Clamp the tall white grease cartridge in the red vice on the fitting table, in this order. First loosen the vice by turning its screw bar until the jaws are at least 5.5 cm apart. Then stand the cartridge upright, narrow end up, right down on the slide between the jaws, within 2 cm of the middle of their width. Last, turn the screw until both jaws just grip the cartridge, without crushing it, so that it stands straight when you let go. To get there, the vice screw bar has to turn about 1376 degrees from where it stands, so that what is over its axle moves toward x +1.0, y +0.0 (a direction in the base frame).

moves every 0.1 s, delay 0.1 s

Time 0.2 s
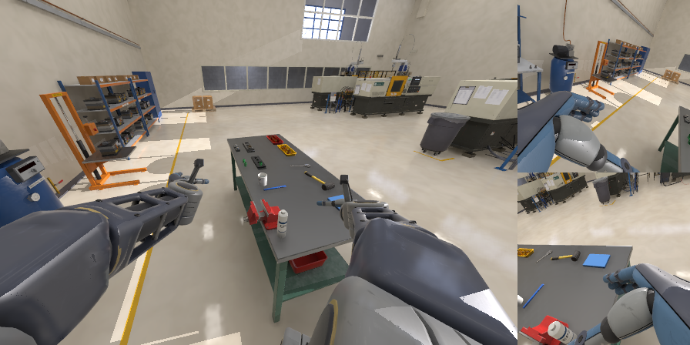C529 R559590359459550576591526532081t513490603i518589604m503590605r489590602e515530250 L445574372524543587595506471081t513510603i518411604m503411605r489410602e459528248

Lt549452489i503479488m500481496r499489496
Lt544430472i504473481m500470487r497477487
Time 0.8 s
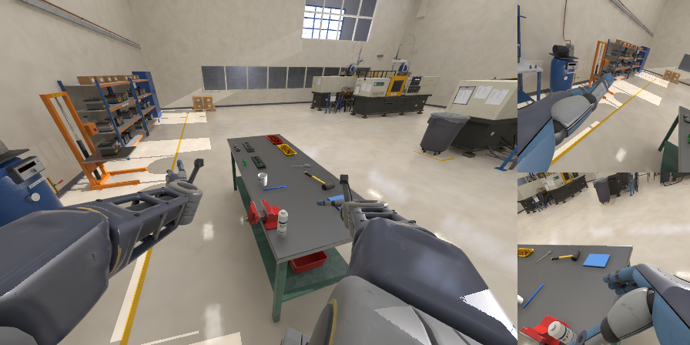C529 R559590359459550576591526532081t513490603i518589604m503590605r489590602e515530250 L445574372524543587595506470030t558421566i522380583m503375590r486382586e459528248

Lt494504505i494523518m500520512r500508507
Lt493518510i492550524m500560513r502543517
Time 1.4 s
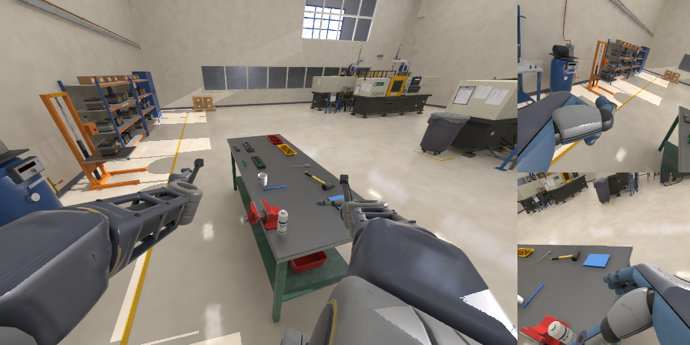C529 R559590359459550576591526532081t513490603i518589604m503590605r489590602e515530250 L445574372524543587595506470000t532446573i513449607m504460575r491462577e459528248

Lt491510496m500501493
Lt496503498i500503499m500500498r500501495
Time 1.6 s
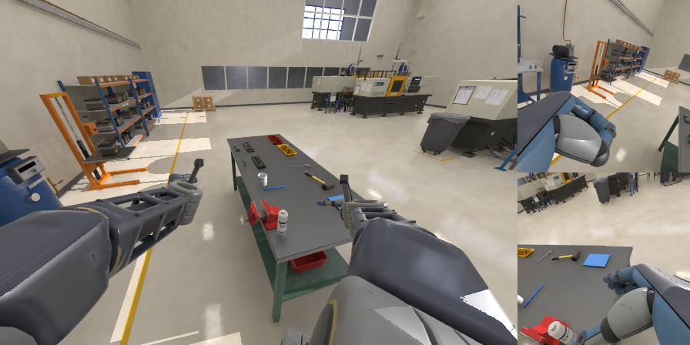C529 R559590359459550576591526532081t513490603i518589604m503590605r489590602e515530250 L445574372524543587595506470000t521460569i514454606m505463564r492466560e459528248

R500501498 L500500498t498502499i501505498r500500496
R500504498e500505500 L501504498e500505500
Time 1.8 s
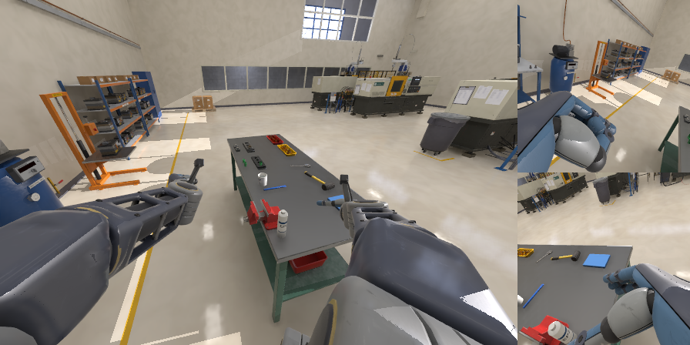C529 R559590359459550576591526532081t513490603i518589604m503590605r489590602e515530250 L445574372524543587595506470000t519461568i514456606m505463563r492467558e459528248

R501508499e500510500 L501508499i500503499e500510500
R501513499e500515500 L500513499i500503499e500515500
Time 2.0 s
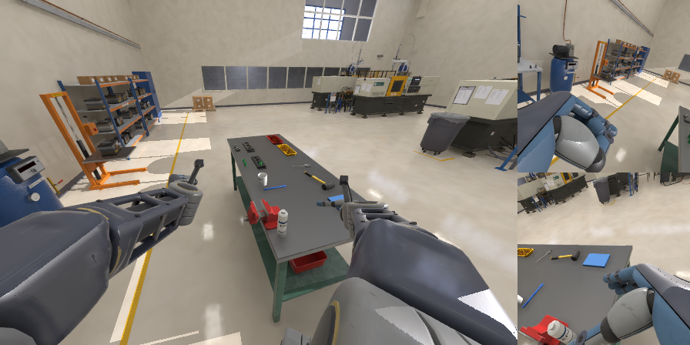C529 R559590359459550576591526532081t513490603i518589604m503590605r489590602e515530250 L445575372524543587595506471000t518462568i515459604m505463563r491466556e459527248

R500517499e500518500 L500517499e500518500
R500521499e501520500 L500521498e500520500
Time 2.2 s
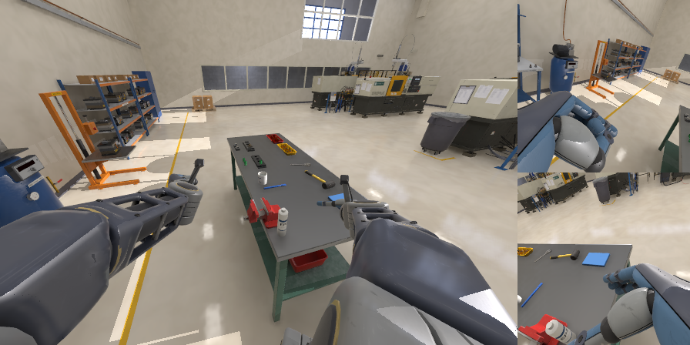C529 R559590359459550576591526532081t513490603i518589604m503590605r489590602e515529250 L445575372524543587595506470000t518462568i515460604m505463562r491466555e459527248

R500524499e504521500 L500524499e500521502
R501525499e505521500 L500525499e500521502
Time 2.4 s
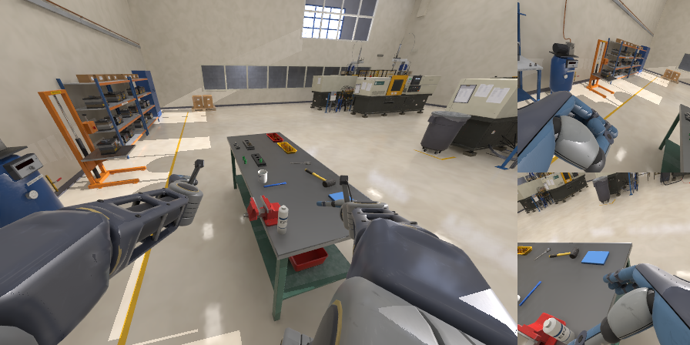C529 R559591359459550576591526532081t513490603i518589604m503590605r489590602e516529250 L445575372524543587595506470000t518462568i515462604m505463562r491466555e459527248

R501524499e503521500 L500524499e499521501
R500522499e501521500 L500521498e499521500
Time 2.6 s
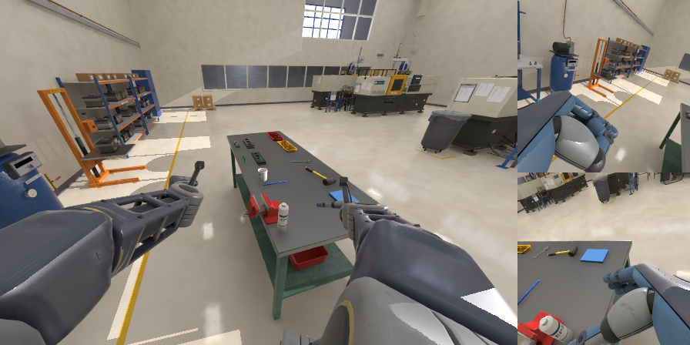C529 R559592360459550576591526532081t513490603i518589604m503590605r489590602e517529250 L445576372524543587595506470000t518462568i515462604m505463562r491466555e459527248

R500521498e500521500 L500520498e500521500
R500519498e499521500 L500519498e501521499
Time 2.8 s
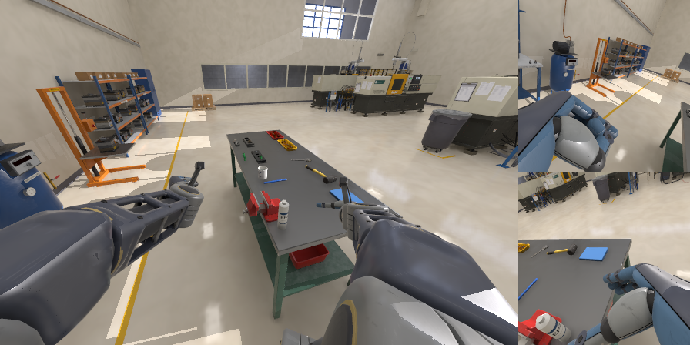C529 R559592359459550576591526532081t513490603i518589604m503590605r489590602e517529250 L445576372524543587595506470000t518462568i515462604m505463562r491466555e459527249

R500519499e500521500 L500520499e500521500
R500519499e499521500 L500519499e500521500
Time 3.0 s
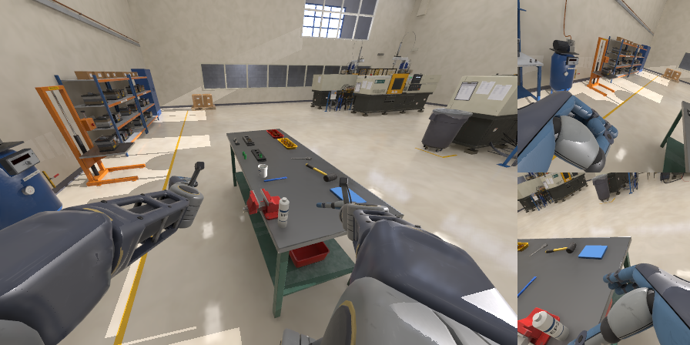C529 R559592359459550576591526532081t513490603i518589604m503590605r489590602e517529250 L445576372524543587595506470000t518462568i515462604m505463562r491466555e459527248

R501521499e500521500 L500520499e500521500
R501520499e499521500 L500519499e500521500
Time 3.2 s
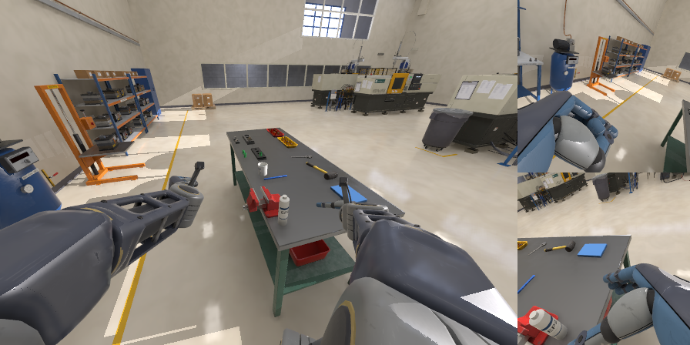C529 R559592359459550576591526532081t513490603i518589604m503590605r489590602e517529250 L445576372524543587595506470000t518462568i515462604m505463562r491466555e459527249

R500521499e500521500 L501521499e500521500
R500520499e500521500 L501520499e500521500
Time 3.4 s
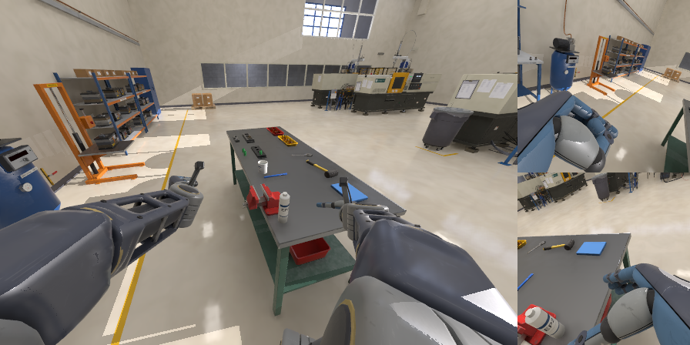C529 R559592359459550576591526532081t513490603i518589604m503590605r489590602e517529250 L445576372524543587595506470000t518462568i515462604m505463562r491466555e459527248

R500521498e501521499 L500521499e500521500
R500520498e500521500 L500519499e500521500
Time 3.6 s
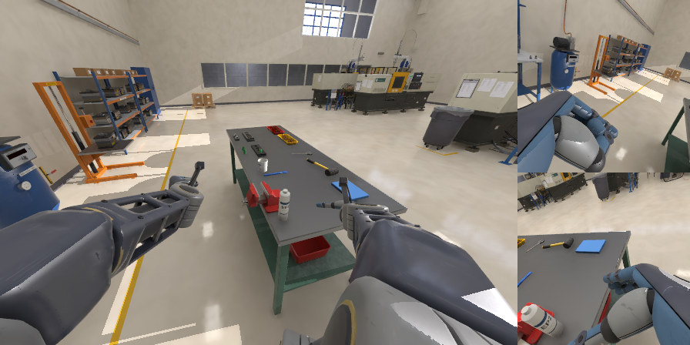C529 R559592359459550576591526532081t513490603i518589604m503590605r489590602e517529250 L445576372524543587595506470000t518462568i515462604m505463562r491466555e459527249

R500520499e500521500 L500520498e500521500
R500519499e499521501 L500519498e500521499
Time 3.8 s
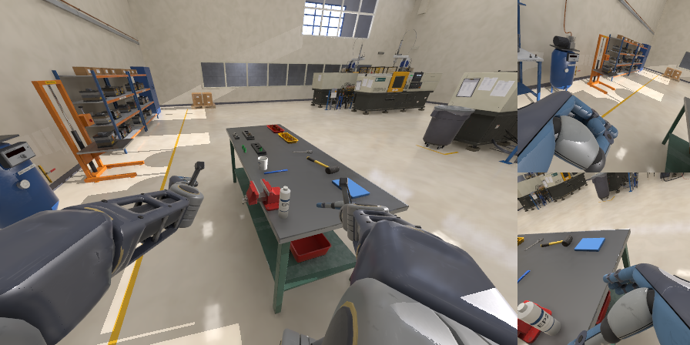C529 R559592359459550576591526532081t513490603i518589604m503590605r489590602e517529250 L445576372524543587595506470000t518462568i515462604m505463562r491466555e459527249

R500520499e499521500 L500520499e500521500
R501520499e500521500 L500519499e500521500
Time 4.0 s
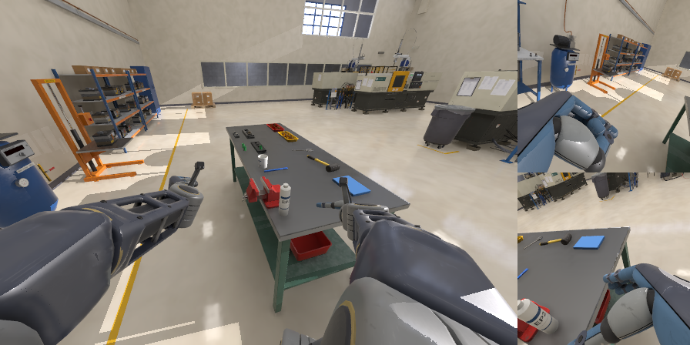C529 R559592359459550576591526532081t513490603i518589604m503590605r489590602e517529250 L445576372524543587595506470000t518462568i515462604m505463562r491466555e459527248

R501521499e501521500 L501521499e500521500
R500519499e499521500 L501520499e500521500
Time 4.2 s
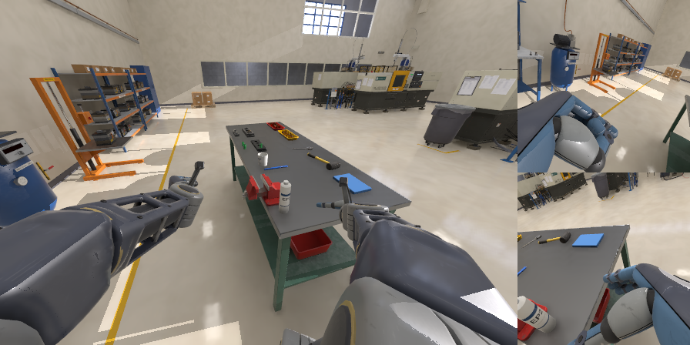C529 R559592359459550576591526532081t513490603i518589604m503590605r489590602e517529250 L445576372524543587595506470000t518462568i515462604m505463562r491466555e459527248

R500520499e500521500 L500521499e500521500
R500520499e499521500 L500519499e500521499
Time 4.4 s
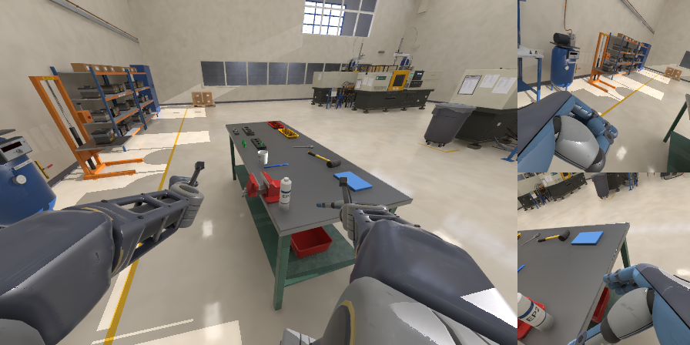C529 R559592359459550576591526532081t513490603i518589604m503590605r489590602e517529250 L445576372524543587595506470000t518462568i515462604m505463562r491466555e459527249

R500521499e500521500 L500520499e500521500
R500520499e500521500 L500519499e500521500
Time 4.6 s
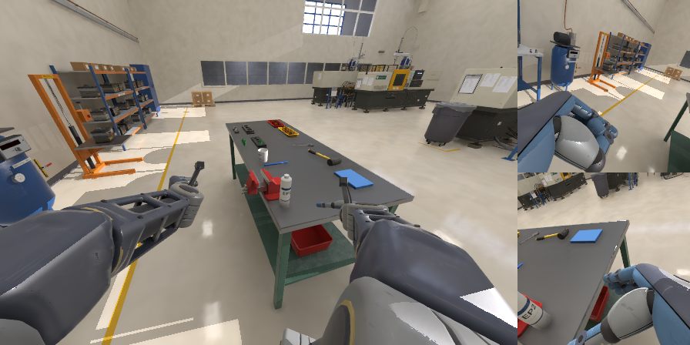C529 R559592359459550576591526532081t513490603i518589604m503590605r489590602e517529250 L445576372524543587595506470000t518462568i515462604m505463562r491466555e459527249

R500517499e497521500 L500517498e500521499
R500513499e493521500 L500513498e501520497
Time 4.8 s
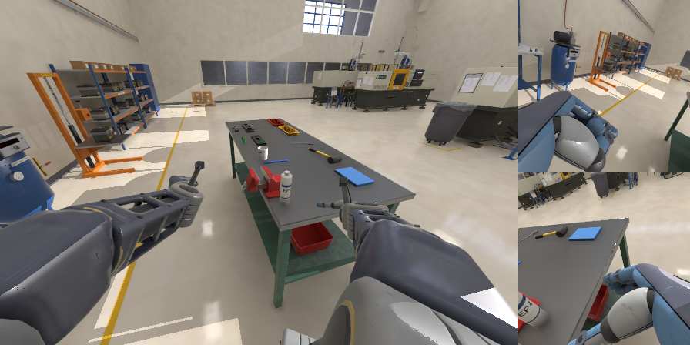C529 R559592359459550576591526532081t513490603i518589604m503590605r489590602e517529250 L445576372524543587595506471000t518462568i515462604m505463562r491466555e459527249

R501508499e495514500 L500508499e501514498
R501503499 L500503499
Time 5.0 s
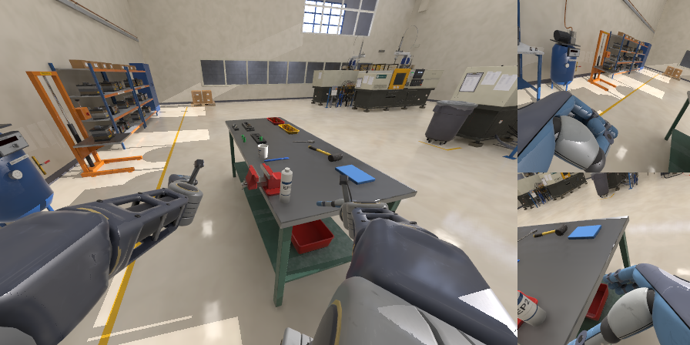C529 R559590359459550576591526532081t513490603i518589604m503590605r489590602e516529250 L445574372524543587595506471000t518462568i515462604m505463562r491466555e459527248

L501500499
hold
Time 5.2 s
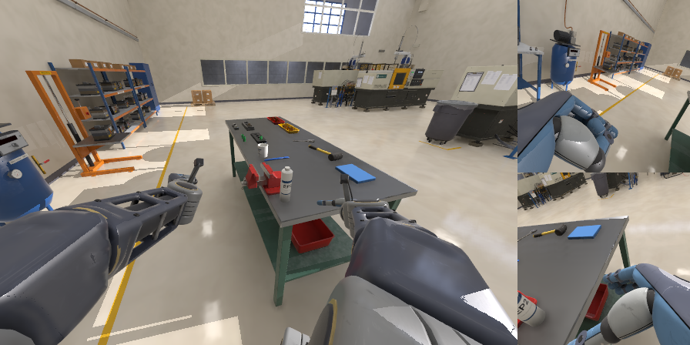C529 R559590359459550576591526532081t513490603i518589604m503590605r489590602e515530250 L445574372524543587595506470000t518462568i515462604m505463562r491466555e459528248

hold
hold
R500499506500499499500t500505501i500495501m500495500r500495500 L500507505501501499500
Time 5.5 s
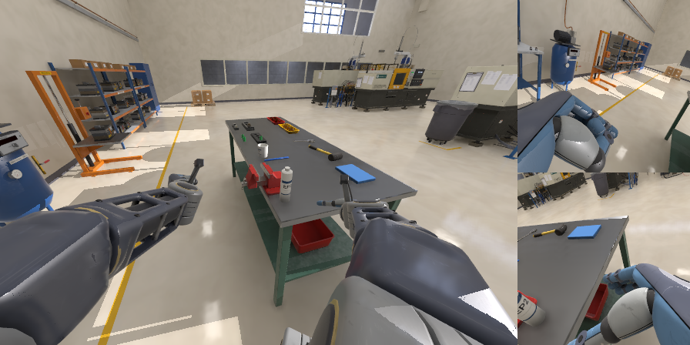C529 R559590359459550576591526532081t513490603i518589604m503590605r489590602e515530250 L445574372524543587595506471000t518462568i515462604m505463562r491466555e459528248

R500498514500497499500 L500515512501502498500
R499496524500495498500t500504501i500495501m500495500r500495500 L501525521502504497500
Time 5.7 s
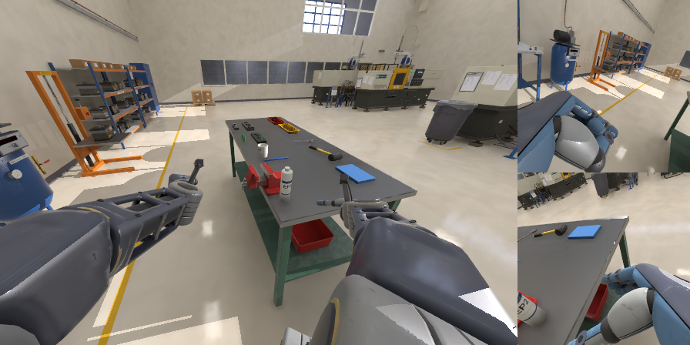C529 R559590360459550576591526532081t513490604i518588605m503589605r489589602e516530251 L445575373525543587595505470000t518462568i515462604m505463562r491466555e459528249

R499494531500494496500t500505501m500499500r500497500 L501531527503505497500
R499492536499492495500t500514502i500493501m500497500 L501537532504506495500
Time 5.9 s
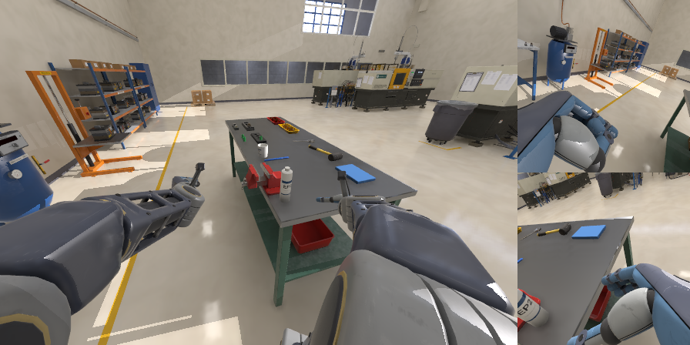C529 R559589365457551575590524536078t513494604i518584605m503585605r490585602e518529255 L446580377528541587595504468000t518462568i515462604m505463562r491466555e458528255

R498490539499490495500t500506501i500497500m500498500 L501539535505508494500
R498490540499489494500t500512501i500493501m500496500 L502540537506509493500
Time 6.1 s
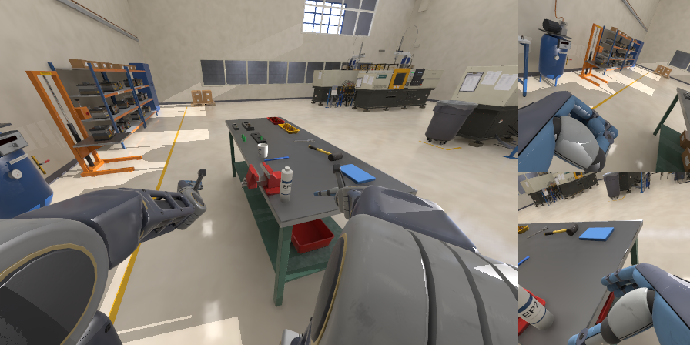C529 R558588373455553572589521540073t513498605i518582606m503584605r490584602e521528262 L446588384533538586593502464000t518462568i515462604m505463562r491466555e456529266

R497490540500488494500t500493499i500503499m500499500 L503540537506510492500
R497489538500488494500 L504540537506511491500
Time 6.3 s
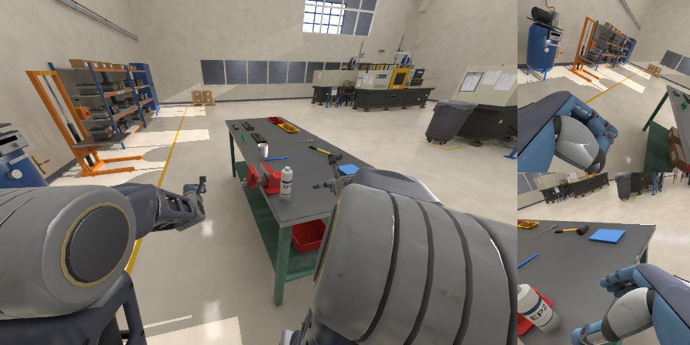C529 R558586382451556567586518547065t513503606i518579606m503582605r490583602e523528270 L447597392540533585591499458000t518462568i515462604m505463562r491466555e453532279

R497490536499488493500m500501500 L504539537507511491500
R496491534499488493500t500496499 L505539537507512490500
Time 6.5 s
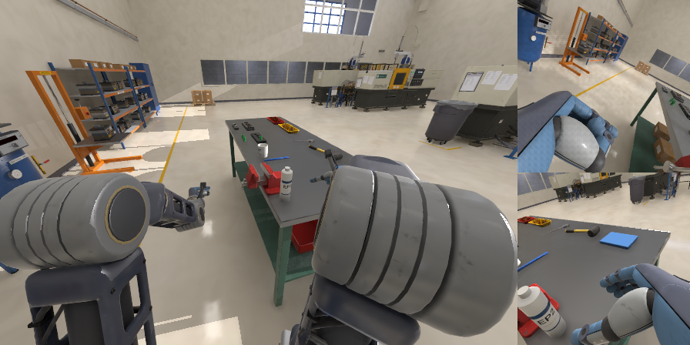C529 R557584390448558562582515555068t513500606i518580606m503582605r490583602e525528277 L448605400549527583587495451000t518462568i515462604m505463562r491466555e448537291

R496493533500488494500i500501500 L506539537507513490500
R495494531500488494500 L507538535508513490500
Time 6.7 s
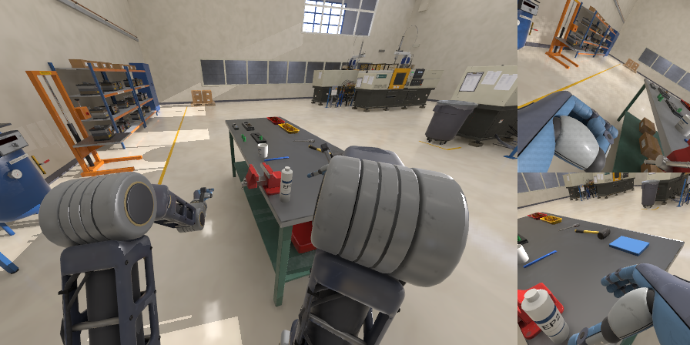C529 R556583397446562557578511562073t512496605i518582605m503582605r490583602e527529284 L449614409557519580582491443000t518462568i515462604m505463562r491466555e442544303

R495496529499488493500 L508536533508513490500
R494498528499488493500 L509533530508513489500
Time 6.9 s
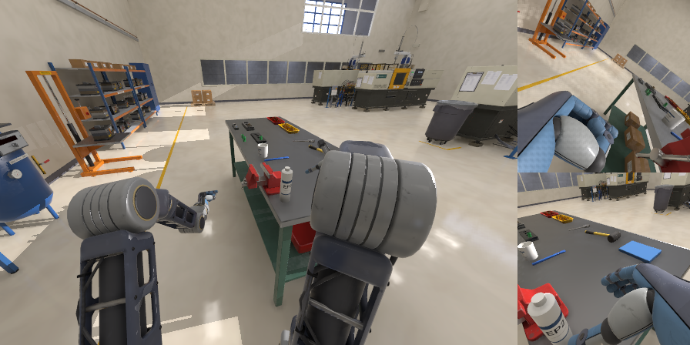C529 R555582404444564552572508569074t513496605i518583605m503582605r490583602e529530291 L451622416566510574575489435000t518462568i515462604m505463562r491466555e436554313

R494501526500488494500 L511531527508513489500
R492504523500488494500 L513529523508513490500
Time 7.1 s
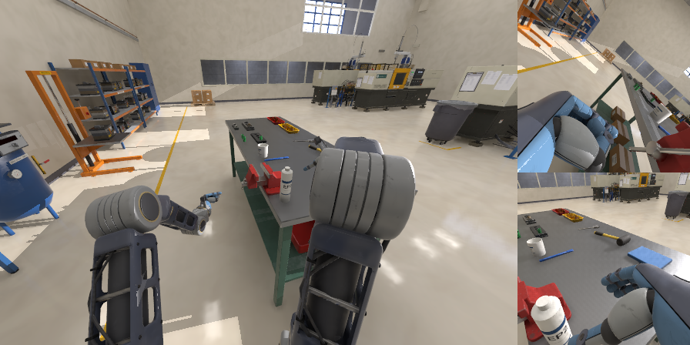C529 R554582410443568546566505575074t513496605i518583605m503582605r490583602e530532297 L453629423573500568568487427000t518462568i515462604m505463562r491466555e430566321

R491507520499489494500 L515526520507512491500
R490511516499491495500 L517522514506511492500
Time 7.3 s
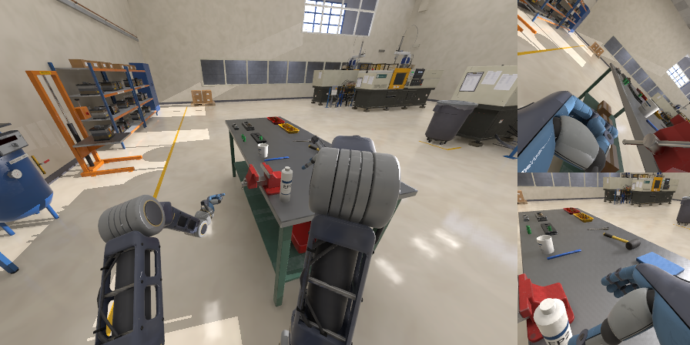C529 R552583415442571540559502581074t512496605i518583605m503582605r490583602e531534302 L456635428579491560559486420000t518462568i515462604m505463562r491466555e426577327

R490513511500493496500 L519517510505509494500
R492511506500495498500 L516511506503505496500
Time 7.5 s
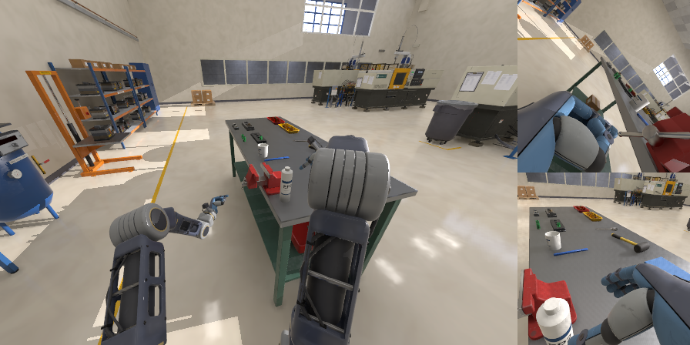C529 R550585419442574535553501585074t512496605i518583605m503582605r490583602e532536307 L460640431583483553551487415000t518462568i515462604m505463562r491466555e425587331

R495509503 L513507503501502498500
R498504501 L508503501
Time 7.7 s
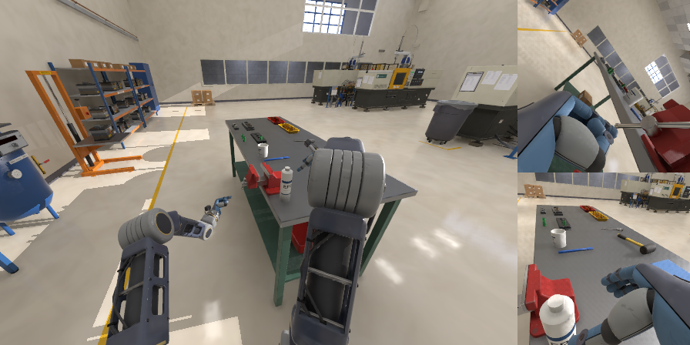C529 R548588421442575533550500587074t512496605i518583605m503582605r490583602e533537309 L463642433585479549547487413000t518462568i515462604m505463562r491466555e425592333

R499501499
hold
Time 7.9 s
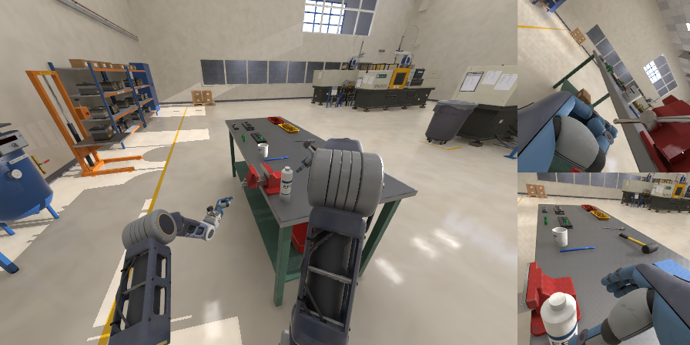C529 R548589421442575533549500587074t512496605i518583605m503582605r490583602e533537310 L465644433585479548547487413000t518462568i515462604m505463562r491466555e426594334

hold
R500499499
hold
L499498498
R500498498
